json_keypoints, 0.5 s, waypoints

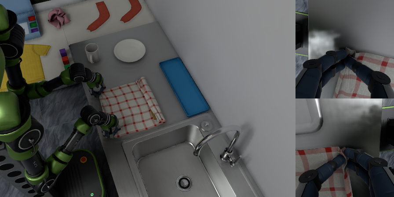R 382 -89 18, 0 0 -100, -100 0 0, 0, tips 0 -8 146, 12 7 148, -12 8 148. L 378 184 18, 0 0 -100, 99 12 0, 0, tips 0 8 146, 12 -5 148, -12 -6 148. Base. Camera 335 -793 1334, 18 53 -83, 94 -34 -1
{"right": {"points": [381.1, -89.3, 138.3, 391.7, -89.5, 18.3, 371.7, -89.4, 18.3], "thumb": [0.0, -8.1, 146.3], "index": [11.5, 7.0, 148.2], "middle": [-11.5, 7.9, 147.7]}, "left": {"points": [377.6, 183.9, 138.1, 388.0, 185.1, 18.1, 368.1, 182.7, 18.0], "thumb": [0.0, 7.5, 146.1], "index": [11.5, -5.2, 147.9], "middle": [-11.5, -5.5, 147.9]}, "base": [0.0, 0.0, 0.000]}

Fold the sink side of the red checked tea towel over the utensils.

{"right": {"points": [387.5, -87.2, 157.3, 397.7, -87.4, 37.3, 377.7, -87.4, 37.3], "thumb": [0.0, 15.9, 132.3], "index": [11.5, -15.6, 136.8], "middle": [-11.5, -12.8, 137.6]}, "left": {"points": [382.9, 182.4, 157.4, 392.7, 183.8, 37.4, 372.9, 181.4, 37.4], "thumb": [0.0, -17.9, 130.6], "index": [11.5, 17.3, 135.5], "middle": [-11.5, 17.0, 135.4]}, "base": [0.1, -0.1, 0.000]}
